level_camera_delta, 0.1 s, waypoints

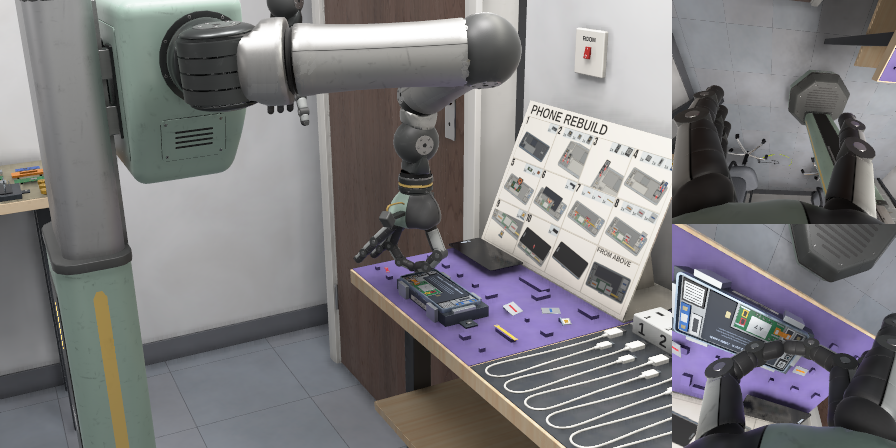R 113 584 1362, -3 100 -4, -82 0 57, 0, tips 0 -9 129, 23 103 129, 0 6 131, -23 98 133. L -112 377 1776, 0 100 0, 40 0 -92, 126, tips 0 76 145, 23 -74 147, 0 -74 147, -23 -74 147. Base. Camera 632, -2 34 94, 100 4 0

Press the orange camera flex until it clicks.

R501508499503550497500t500501500i500494505m500496498r500497502 L500500500500500500500 B500500500
